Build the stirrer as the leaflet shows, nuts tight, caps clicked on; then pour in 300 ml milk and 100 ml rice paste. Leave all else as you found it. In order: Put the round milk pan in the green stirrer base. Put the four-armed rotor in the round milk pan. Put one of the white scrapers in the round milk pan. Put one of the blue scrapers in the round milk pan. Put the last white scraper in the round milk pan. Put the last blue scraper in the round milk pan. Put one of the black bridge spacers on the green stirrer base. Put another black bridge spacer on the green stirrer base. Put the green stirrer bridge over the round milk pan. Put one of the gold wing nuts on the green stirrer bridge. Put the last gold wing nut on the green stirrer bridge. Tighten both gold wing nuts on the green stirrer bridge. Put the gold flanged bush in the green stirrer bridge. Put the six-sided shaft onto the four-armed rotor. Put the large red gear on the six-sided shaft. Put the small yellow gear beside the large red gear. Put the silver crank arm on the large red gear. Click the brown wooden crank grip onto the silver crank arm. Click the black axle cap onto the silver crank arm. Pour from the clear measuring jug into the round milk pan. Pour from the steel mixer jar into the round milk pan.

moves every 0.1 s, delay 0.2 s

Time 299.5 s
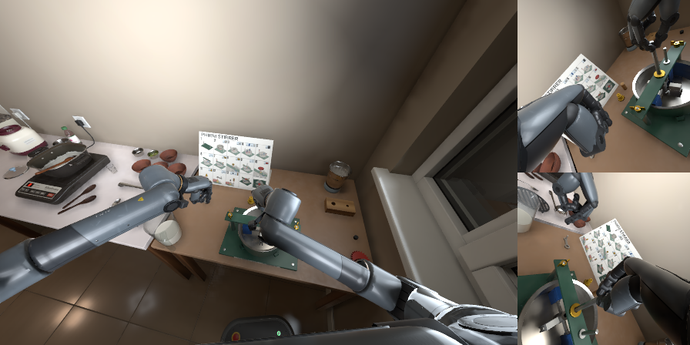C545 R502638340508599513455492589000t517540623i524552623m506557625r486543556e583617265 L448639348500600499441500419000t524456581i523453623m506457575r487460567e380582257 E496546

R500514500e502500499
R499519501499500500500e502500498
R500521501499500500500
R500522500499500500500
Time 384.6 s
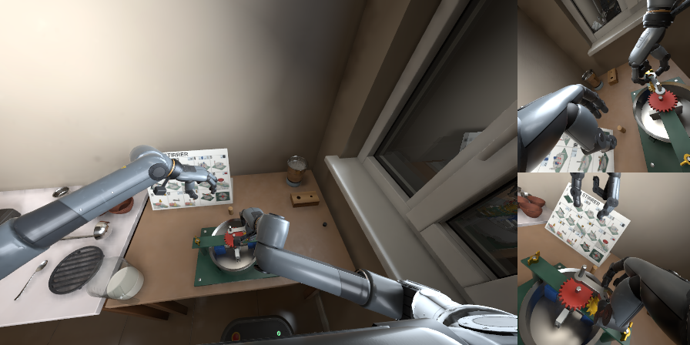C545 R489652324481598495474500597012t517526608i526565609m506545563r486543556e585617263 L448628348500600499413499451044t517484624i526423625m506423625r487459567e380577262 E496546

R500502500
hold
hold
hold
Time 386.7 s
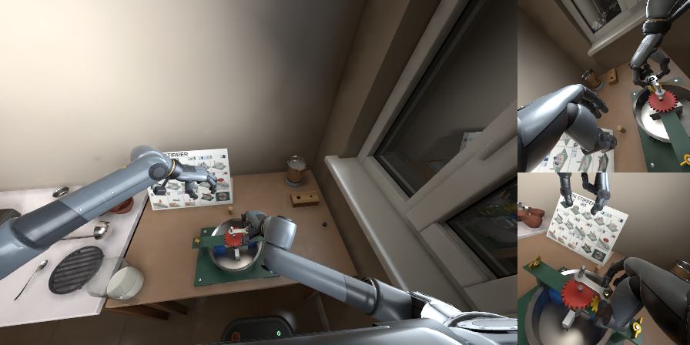C545 R488655324469595492476501597012t517526608i526565609m506545563r486543556e587617258 L448628348500600499413499451044t517484624i526423625m506423625r487459567e380577262 E496546

R498499500501500494500
R501500500502500489500t502513495i499485491
R503500500501500490500
R504501500501501492500
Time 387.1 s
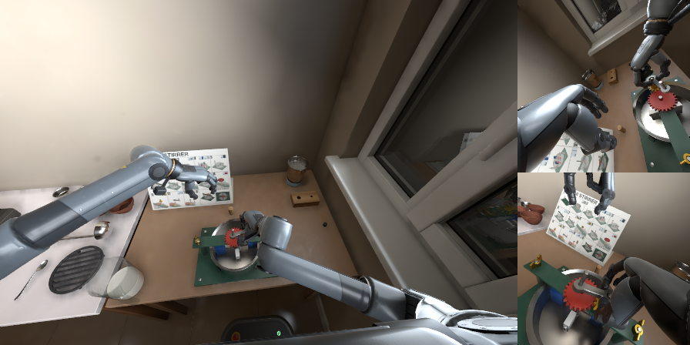C545 R487655324476597493476501597005t519531607i525560607m506545563r486543556e585618261 L448628348500600499413500451044t517484624i526423625m506423625r487459567e381577262 E496546

R505503500i499485491
R506503501500500498500
Re504497503
R506503501
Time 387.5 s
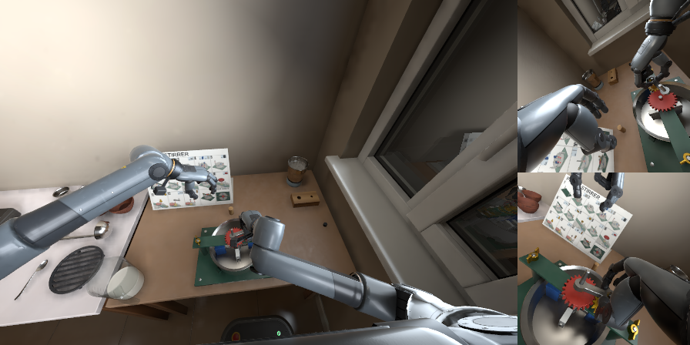C545 R488656324483598494476502597004t519532607i525560608m506545563r486543556e583618263 L448628348500600499413500451044t517484624i526423625m506423625r487459567e381577262 E496546

hold
hold
hold
R506500501
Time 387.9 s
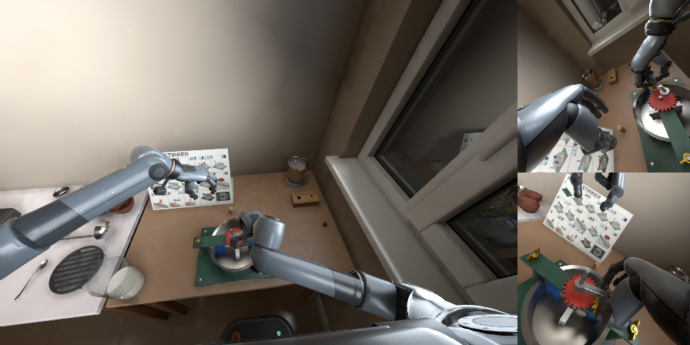C545 R488656324483598494476502597004t519532607i525560608m506545563r486543556e583618264 L448628348500600500413500451044t517484624i526423625m506423625r487459567e381577262 E496546

R506498501
R506496501
R506495500
R506496500
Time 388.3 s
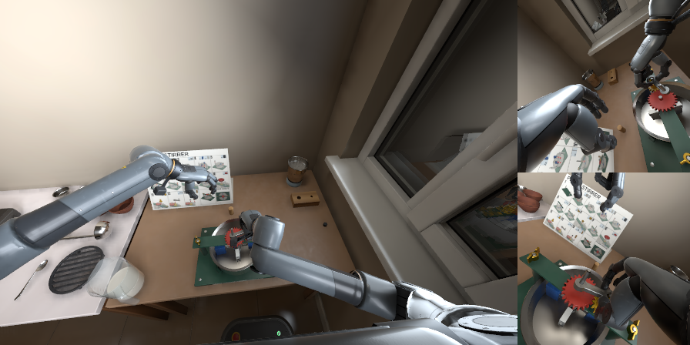C545 R488655324483598494476502597004t519532607i525560608m506545563r486543556e584618263 L448628348500600499413500451044t517484624i526423625m506423625r487459567e381577262 E496546

Rt501513495i499483490
R505499501
hold
Rt502514494i499484489
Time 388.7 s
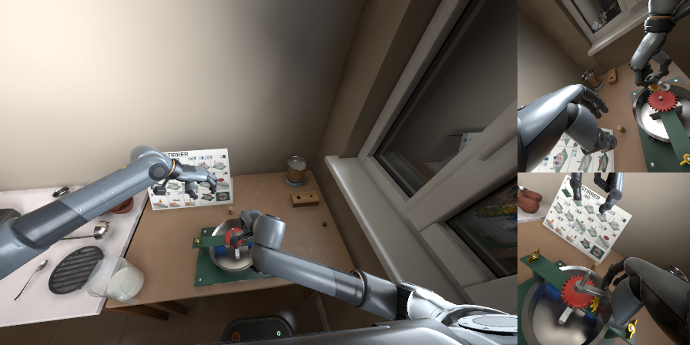C545 R488654324483598494476502597002t518533607i525558609m506545563r486543556e583618264 L448628348500600500413500451044t517484624i526423625m506423625r487459567e381577263 E496546

hold
R505501501500501500500
R506500502502505504500
R506500503503509509500
R506500504504511511500
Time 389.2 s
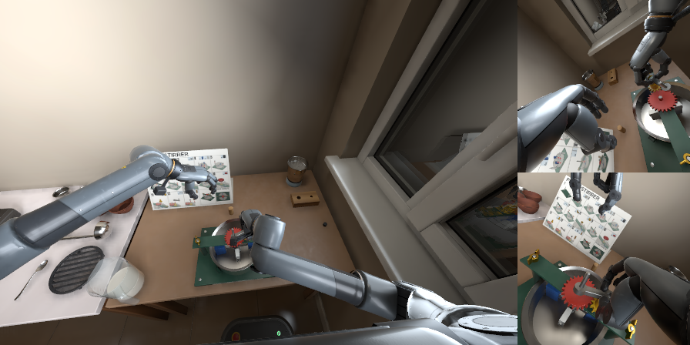C545 R488654324482598494477502597001t518533608i525557609m506545563r486543556e583618264 L448628348500600499413500451044t517484624i526423625m506423625r487459567e381577262 E496546

R506499504504510510500
R506501504503506506500
R505502504501503502500
R505504504
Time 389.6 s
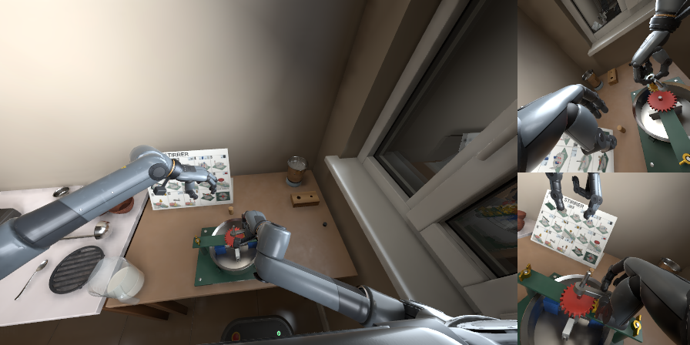C545 R487653325468595502491494599002t518533608i525556609m506545563r486543556e584620256 L448628348500600500413500451044t517484624i526423625m506423625r487459567e381577263 E496546

hold
R505504503
R504504503
R502503502
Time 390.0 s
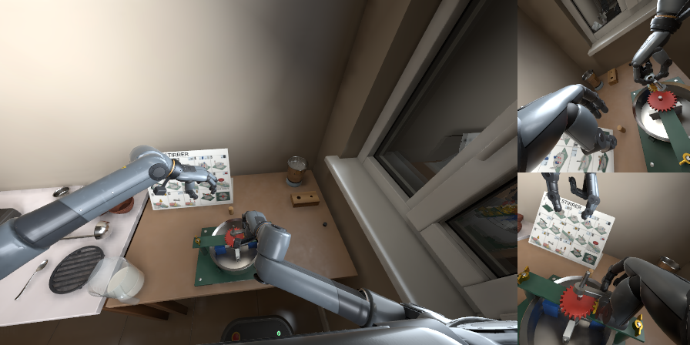C545 R487654325467594503492494599002t518533608i525556609m506545563r486543556e584620254 L448628348500600500413500451044t517484624i526423625m506423625r487459567e381577263 E496546

R501503501
R501503502t501515493
R500503503500500499500
R500503502501500494500
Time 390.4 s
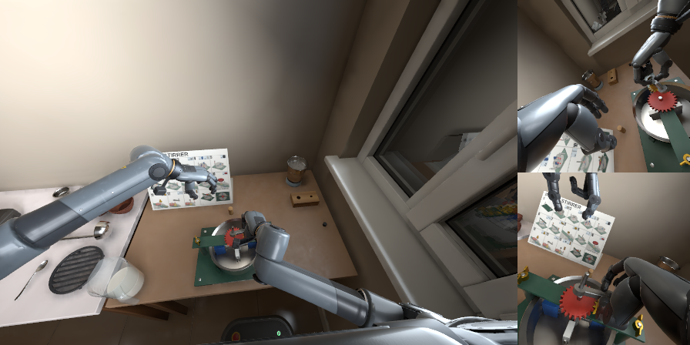C545 R487654325467594504492493599002t517533608i525556609m506545563r486543556e583620254 L448628348500600500413500451044t517484624i526423625m506423625r487459567e380577263 E496546

R500502501501500490500
R500503501501500489500e492501512
R501503501501500492500
R502504501500500496500
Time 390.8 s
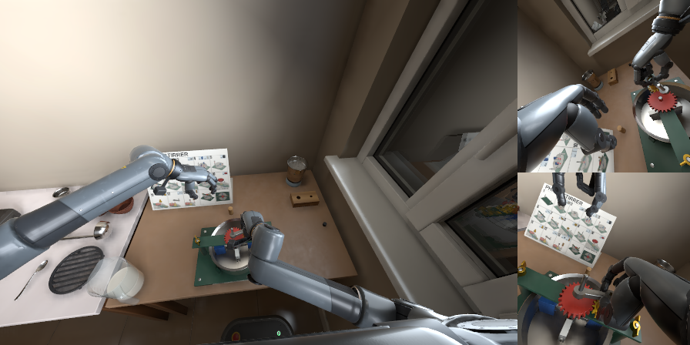C545 R486654325478597506492492599002t516533607i525556608m506545563r486543556e580621257 L448628348500600500413500451044t517484624i526423625m506423625r487459567e380577263 E496546

R503504502500500498500 L500500500
R504504502
L501500501
hold
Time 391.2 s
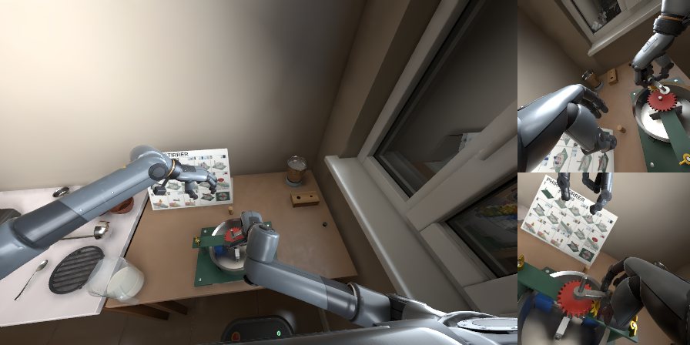C545 R487655325482598506491492599001t516533607i525556608m506545563r486543556e579621259 L448628348500600500413500451044t517484624i526423625m506423625r487459567e380577263 E496546

hold
hold
R503502502
R503499503
R503497503
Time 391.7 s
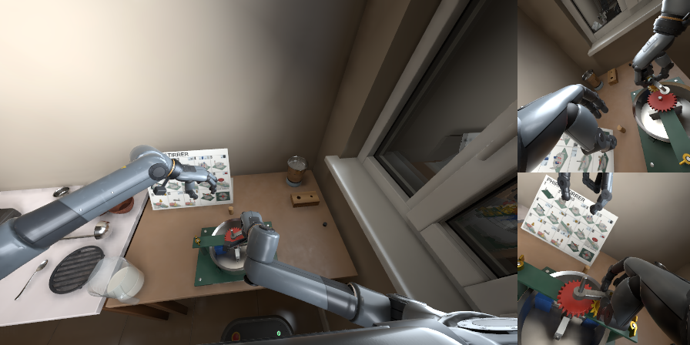C545 R487655325482598506491492599001t516533607i525556608m506545563r486543556e579621259 L448628348500600500413500451044t517484624i526423625m506423625r487459567e381577263 E496546

R503496503
R503496503
hold
hold
